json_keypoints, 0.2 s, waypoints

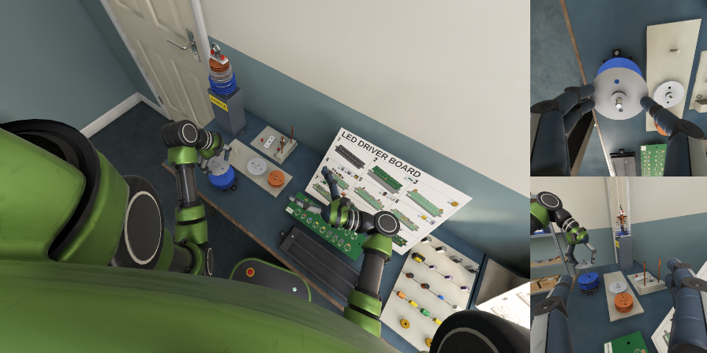R 418 -12 221, 53 85 0, 85 -53 0, 126, tips 0 -75 146, 12 74 147, -12 74 147. L 426 327 148, 0 1 -100, 86 -51 -1, 63, tips 0 39 145, 12 -41 146, -12 -41 146. Camera 92 22 848, 43 15 -89, 33 -94 0
{"right": {"points": [354.1, -113.4, 220.8, 355.7, 27.1, 220.8, 479.6, -50.3, 220.8], "thumb": [0.0, -74.9, 145.6], "index": [11.5, 73.7, 146.7], "middle": [-11.5, 73.7, 146.7]}, "left": {"points": [426.6, 326.0, 267.9, 461.6, 306.1, 147.5, 390.5, 348.6, 148.3], "thumb": [0.0, 39.3, 145.4], "index": [11.5, -40.8, 146.5], "middle": [-11.5, -40.6, 146.4]}}

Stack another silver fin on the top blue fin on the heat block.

{"right": {"points": [354.2, -113.3, 220.7, 355.8, 27.2, 220.8, 479.7, -50.2, 220.8], "thumb": [0.0, -74.8, 145.6], "index": [11.5, 73.6, 146.8], "middle": [-11.5, 73.6, 146.8]}, "left": {"points": [426.6, 325.9, 250.2, 455.3, 309.8, 129.9, 396.9, 344.8, 130.5], "thumb": [0.0, 31.6, 144.5], "index": [11.5, -33.7, 145.7], "middle": [-11.5, -33.6, 145.6]}}
